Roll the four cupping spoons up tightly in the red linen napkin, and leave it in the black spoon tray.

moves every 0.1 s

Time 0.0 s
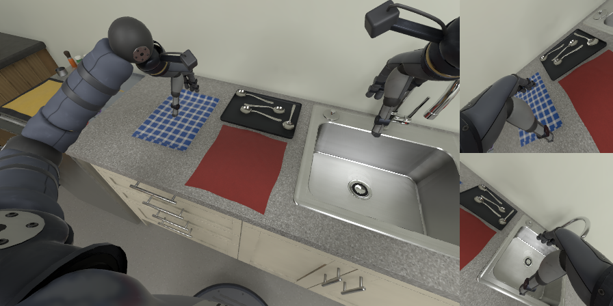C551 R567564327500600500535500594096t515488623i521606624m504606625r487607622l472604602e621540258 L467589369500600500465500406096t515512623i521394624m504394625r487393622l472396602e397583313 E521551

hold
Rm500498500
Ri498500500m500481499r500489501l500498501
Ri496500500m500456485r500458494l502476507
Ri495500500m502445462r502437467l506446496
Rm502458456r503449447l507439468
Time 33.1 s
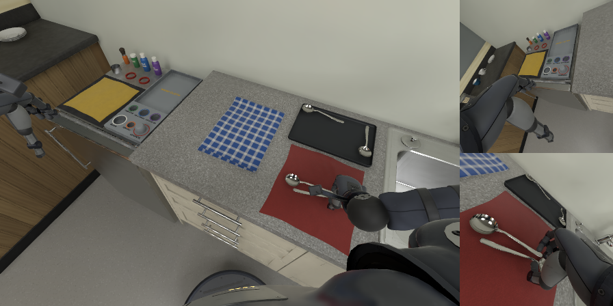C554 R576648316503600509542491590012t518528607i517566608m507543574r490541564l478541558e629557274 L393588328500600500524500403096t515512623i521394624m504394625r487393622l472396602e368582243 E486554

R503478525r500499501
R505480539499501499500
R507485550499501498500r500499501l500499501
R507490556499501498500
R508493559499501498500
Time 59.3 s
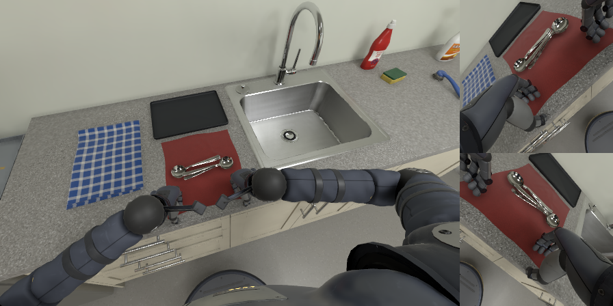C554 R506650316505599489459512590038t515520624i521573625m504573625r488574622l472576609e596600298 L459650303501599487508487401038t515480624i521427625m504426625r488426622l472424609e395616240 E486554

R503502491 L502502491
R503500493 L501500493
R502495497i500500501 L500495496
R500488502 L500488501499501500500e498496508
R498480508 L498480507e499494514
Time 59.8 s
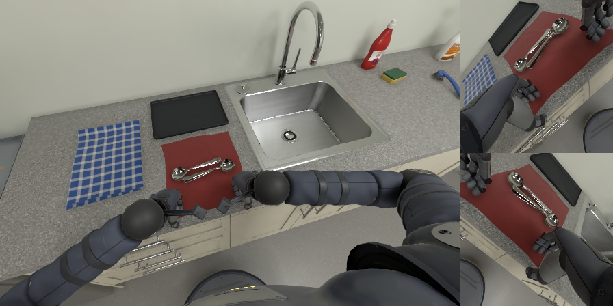C554 R507647313506599488459513590039t515520624i521574626m504574625r488574622l472576609e596600297 L459647301501599486508486401038t515480624i521427625m504427625r488426622l472424609e395616240 E486554

R496477515 L496477515e500494519
R493479527 L493479527e502493523
R490484539 L490484540e503491527
R487490550 L487490550e503490528
R485495556501500500500 L485494556501500500500e504490528
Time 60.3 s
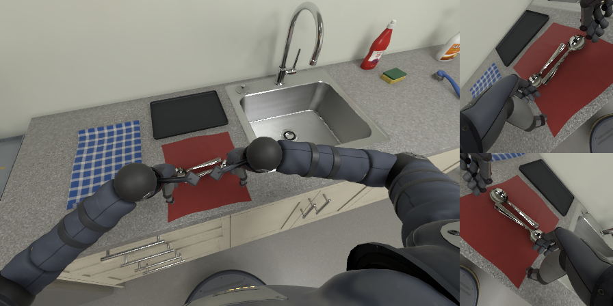C554 R503638330506599487459514590038t515520624i521574626m504573625r488574622l472576609e591596306 L455638317501599486507486401038t515480624i521427625m504427625r488426622l472424609e395612253 E486554

R484498557503500501500 L485498558503500500500e505490525
R484502557504500502500 L485502557505500500500e506491522
R485505557505500503500 L485505556506500501500e507492520
R485507555506500503500 L485507556507499501500e509493520
R486507553506500502500 L486507554507499501500
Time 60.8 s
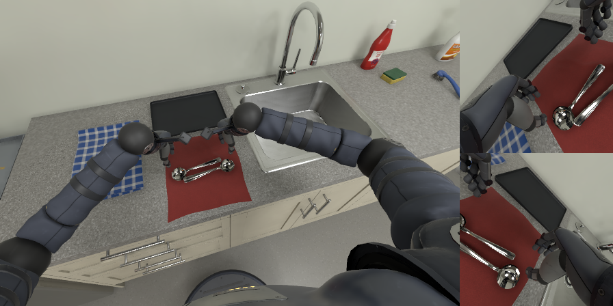C554 R494639361503600494458507591038t515520624i521574626m504574625r488574622l472576609e580594314 L447639348500600493508493401038t515480624i521427625m504427625r488426622l472424609e399607265 E486554

R487507547506500502500 L487506548506500500500
R491505535505500502500 L491504535505500500500
R494503521 L494503521
R498501508 L498502508502500501500
R500500501
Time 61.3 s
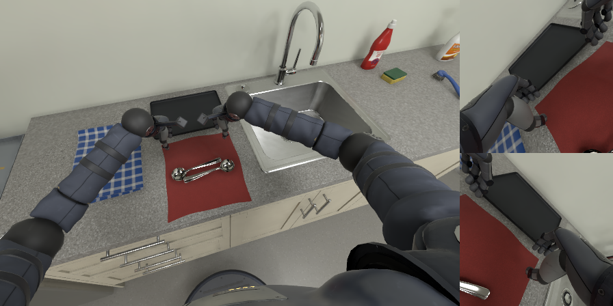C554 R490641377500600499458501591038t515520624i521574626m504574625r488574622l472576609e571594316 L443641365500600499508499400038t515480624i521427625m504427625r488426622l472424609e404605272 E486554

L501500499501500500500
L500500500
R500501500
R500502501 L499502500
R500504501 L500504501
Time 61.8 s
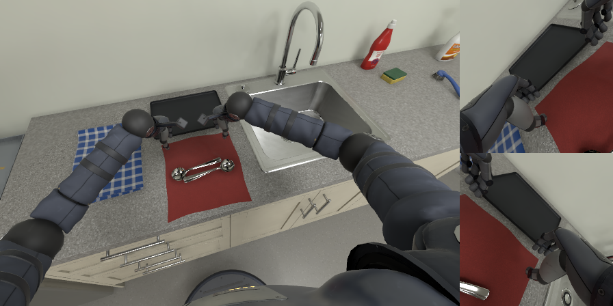C554 R490642377500600500458500591038t515520624i521574626m504574625r488574622l472576609e571594316 L443641365500600500508500400038t515480624i521427625m504427625r488426622l472424609e404605272 E486554

R500508501e499500500 L500508501
R500512501e499501499 L500512501
R499515501e498504498 L499515501
R499516500 L500516501
R500514500 L500514501
